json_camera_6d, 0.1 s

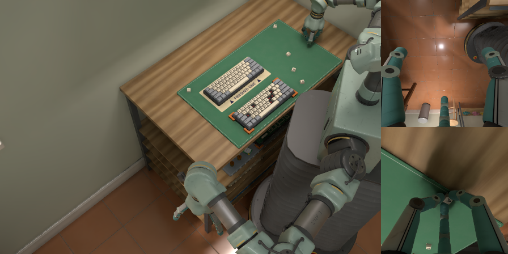R 581 -428 1872, 4 54 84, 72 56 -40, 12, tips 0 -9 147, 16 9 147, -14 8 147. L 36 263 1186, 4 54 84, 34 -80 50, 142, tips 0 82 147, 71 -41 147, -71 -41 147. Base. Camera 1386, -4 -54 -84
{"right": {"position": [0.581, -0.428, 1.872], "rotation": [0.690, -0.622, 0.370, 0.722, 0.564, -0.400], "gripper": 0.012, "thumb": [0.000, -0.009, 0.147], "index": [0.016, 0.009, 0.147], "middle": [-0.014, 0.008, 0.147]}, "left": {"position": [0.036, 0.263, 1.186], "rotation": [-0.941, -0.263, 0.211, 0.335, -0.800, 0.498], "gripper": 0.142, "thumb": [0.000, 0.082, 0.147], "index": [0.071, -0.041, 0.147], "middle": [-0.071, -0.041, 0.147]}, "base": [0.000, 0.000, 0.000]}

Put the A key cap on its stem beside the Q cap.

{"right": {"position": [0.581, -0.429, 1.871], "rotation": [0.691, -0.622, 0.368, 0.722, 0.565, -0.400], "gripper": 0.008, "thumb": [0.000, -0.008, 0.146], "index": [0.013, 0.007, 0.146], "middle": [-0.011, 0.006, 0.146]}, "left": {"position": [0.036, 0.263, 1.186], "rotation": [-0.941, -0.264, 0.210, 0.335, -0.800, 0.497], "gripper": 0.142, "thumb": [0.000, 0.082, 0.147], "index": [0.071, -0.041, 0.147], "middle": [-0.071, -0.041, 0.147]}, "base": [0.000, 0.000, 0.000]}
